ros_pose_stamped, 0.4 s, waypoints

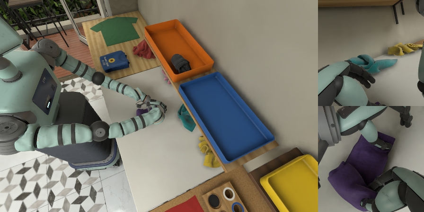R 526 -46 817, -82 19 -54, 57 20 -80, 3, tips 14 32 104, 18 49 105, 3 48 104. L 655 3 804, 33 -56 -76, -93 -9 -34, 43, tips 13 -11 105, 18 -67 106, 3 -68 106. Base. Camera 586 -464 1696, 6 50 -86, 100 -10 1
right_pose: {position: {x: 0.5258, y: -0.0460, z: 0.8171}, orientation: {x: -0.588, y: -0.651, z: 0.234, w: 0.419}}
right_gripper: {position: 0.0034}
right_thumb: {thumb_x: 0.0135, thumb_y: 0.0325, thumb_z: 0.1039}
right_index: {index_x: 0.0179, index_y: 0.0490, index_z: 0.1052}
right_middle: {middle_x: 0.0033, middle_y: 0.0480, middle_z: 0.1038}
left_pose: {position: {x: 0.6545, y: 0.0026, z: 0.8036}, orientation: {x: 0.657, y: -0.669, z: 0.337, w: 0.082}}
left_gripper: {position: 0.0434}
left_thumb: {thumb_x: 0.0126, thumb_y: -0.0112, thumb_z: 0.1046}
left_index: {index_x: 0.0179, index_y: -0.0670, index_z: 0.1056}
left_middle: {middle_x: 0.0033, middle_y: -0.0675, middle_z: 0.1057}
base: {forward: 0.0000, left: 0.0000, turn_left: 0.000}

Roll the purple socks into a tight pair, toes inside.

right_pose: {position: {x: 0.5184, y: -0.0478, z: 0.8170}, orientation: {x: -0.586, y: -0.644, z: 0.244, w: 0.427}}
right_gripper: {position: 0.0000}
right_thumb: {thumb_x: 0.0147, thumb_y: 0.0459, thumb_z: 0.0987}
right_index: {index_x: 0.0173, index_y: 0.0396, index_z: 0.1015}
right_middle: {middle_x: 0.0035, middle_y: 0.0452, middle_z: 0.1028}
left_pose: {position: {x: 0.6548, y: 0.0030, z: 0.8016}, orientation: {x: 0.657, y: -0.669, z: 0.337, w: 0.081}}
left_gripper: {position: 0.0453}
left_thumb: {thumb_x: 0.0097, thumb_y: -0.0091, thumb_z: 0.1045}
left_middle: {middle_x: 0.0033, middle_y: -0.0676, middle_z: 0.1057}
base: {forward: 0.0000, left: -0.0001, turn_left: 0.000}
